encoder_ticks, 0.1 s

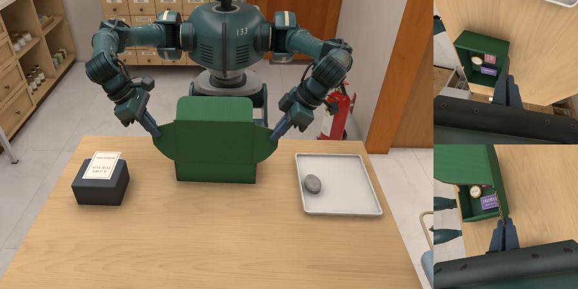R joints 113 22 -113 42 -37 88 -70, 610 -153 180, -2 49 -87, 100 -1 -3, 3. L joints 100 25 -79 44 -66 96 -64, 609 158 178, -1 -50 -86, 100 1 -2, 3. Torso joints 278. Base. Camera 1361 76 742, -78 -7 -62, -8 100 -2
3331,2294,757,2528,1626,3052,1247,3,3190,2327,1151,2547,1299,3143,1322,3,278,0,0,2048

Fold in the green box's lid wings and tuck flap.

3375,2338,710,2640,1643,2965,1343,0,3189,2370,1146,2639,1291,3099,1440,4,279,0,0,2048
